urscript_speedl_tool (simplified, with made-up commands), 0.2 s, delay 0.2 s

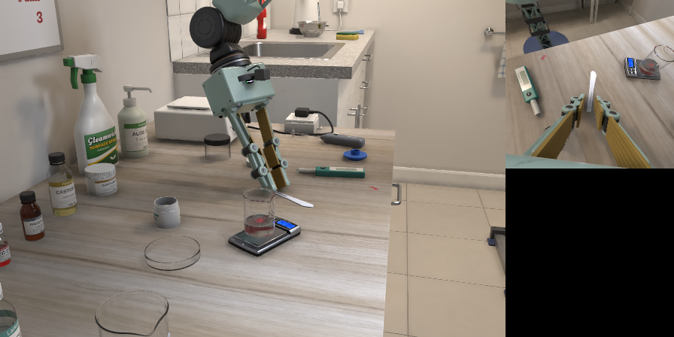R 37 375 965, 34 86 -38, -74 0 -67, 25. Camera 404, 0 34 94, 100 1 0

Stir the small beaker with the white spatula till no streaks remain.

speedl(in_tool([0.003, -0.001, -0.004, 0.00, -0.02, 0.00]), a=5)
rq_move(254)
